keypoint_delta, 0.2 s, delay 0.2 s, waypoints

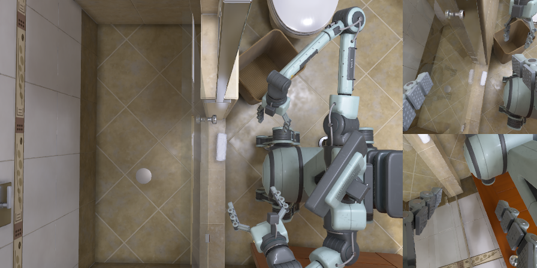R 223 1370 54, 6 85 -52, 83 -34 -45, 85. L 111 1059 -164, -26 75 61, 94 4 34, 116. Camera 2293, -3 100 1, 100 3 0

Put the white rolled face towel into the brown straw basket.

R484597491497495491508503508 L499500499502498501502500503
